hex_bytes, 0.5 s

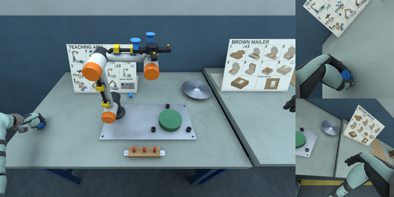R 348 228 166, -19 94 -28, 53 34 77, 81, tips 13 -10 103, 18 89 104, 3 90 105. L -552 552 336, -1 100 -1, -1 -1 -100, 13, tips 13 -23 105, 18 -49 106, 3 -48 106. Base. Head 0 36. Camera 555, 0 72 69, 100 0 0

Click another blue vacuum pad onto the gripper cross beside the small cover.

80080080080080080000080080080080080080080080080081C80A777800800800FFF80B76C7DC7F385D7E97FE7EC7EF800800800800800
